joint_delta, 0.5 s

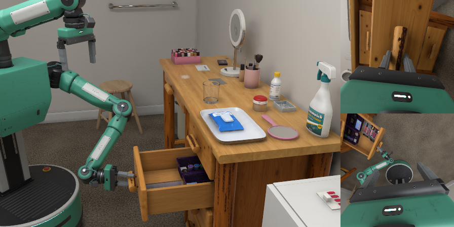R joints 140 -1 -136 39 -27 108 -152, 654 -70 644, 0 0 -100, 0 -100 0, 110. L joints 66 19 -115 91 -12 -107 34, 650 152 53, 88 47 -7, -6 -5 -100, 36. Torso joints 321. Camera 1550 -825 940, -53 75 -39, 82 57 -1

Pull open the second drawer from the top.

R499500500500500500501500 L493490505501501483496464
